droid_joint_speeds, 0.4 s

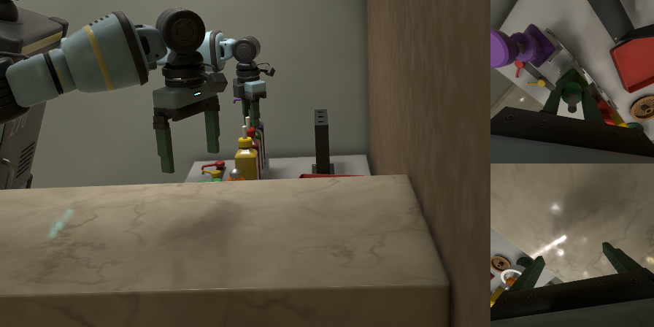R joints 123 54 -88 75 -86 103 -128, 552 -420 358, 0 1 -100, -50 -86 0, 110. L joints 95 54 -70 63 79 -91 42, 570 493 187, 0 0 -100, 57 -82 0, 36. Torso joints 451. Base. Camera 769 -1621 705, -10 95 -29, 99 9 -7

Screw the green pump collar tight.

[-0.01, 0.00, 0.00, 0.00, 0.00, -0.01, 0.00, 0.00, 0.02, 0.00, -0.07, -0.01, 0.03, 0.04, -2.15, 0.71, 0.003, 0.000, 0.000, 0.000]
